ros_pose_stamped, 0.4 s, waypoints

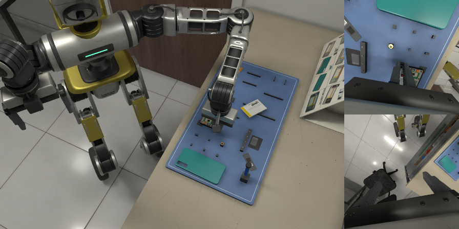R 359 -183 381, 0 0 -100, 0 100 0, 110. L 404 308 46, 0 0 -100, -77 -64 0, 9. Base. Camera 910 -45 1059, -52 19 -83, 40 92 -4
right_pose: {position: {x: 0.3588, y: -0.1833, z: 0.3814}, orientation: {x: 0.000, y: 1.000, z: -0.001, w: 0.001}}
right_gripper: {position: 0.1100}
left_pose: {position: {x: 0.4037, y: 0.3080, z: 0.0457}, orientation: {x: -0.906, y: 0.424, z: 0.001, w: 0.001}}
left_gripper: {position: 0.0091}
base: {forward: 0.0000, left: 0.0000, turn_left: 0.000}

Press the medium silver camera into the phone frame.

right_pose: {position: {x: 0.3589, y: -0.1833, z: 0.3813}, orientation: {x: 0.000, y: 1.000, z: -0.001, w: 0.001}}
left_pose: {position: {x: 0.3772, y: 0.3227, z: 0.0394}, orientation: {x: -0.906, y: 0.424, z: 0.003, w: 0.000}}
left_gripper: {position: 0.0070}
base: {forward: -0.0001, left: -0.0001, turn_left: 0.000}
